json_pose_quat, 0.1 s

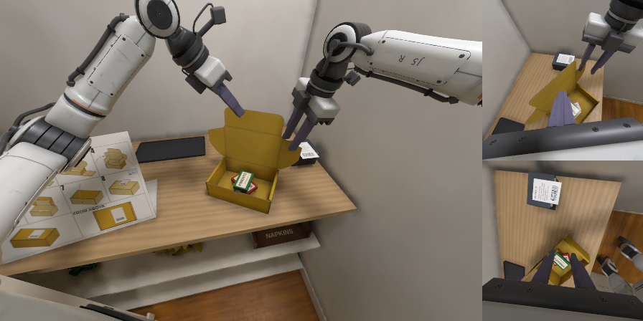R 592 -30 1089, 14 21 -97, -88 -43 -22, 40. L 579 130 1175, 43 -42 -80, -70 -71 -1, 0. Base. Head 14 41. Camera 152 20 1373, 73 18 -66, 24 -97 0
{"right": {"position": [0.592, -0.030, 1.089], "rotation": [0.126, -0.846, 0.519, -0.005], "gripper": 0.040}, "left": {"position": [0.579, 0.130, 1.175], "rotation": [0.117, 0.877, -0.360, 0.295], "gripper": 0.000}, "base": [0.000, 0.000, 0.000], "head": [0.238, 0.719]}

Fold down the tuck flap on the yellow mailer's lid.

{"right": {"position": [0.598, -0.032, 1.095], "rotation": [0.141, -0.809, 0.569, 0.034]}, "left": {"position": [0.591, 0.118, 1.178], "rotation": [0.108, 0.848, -0.425, 0.297]}}
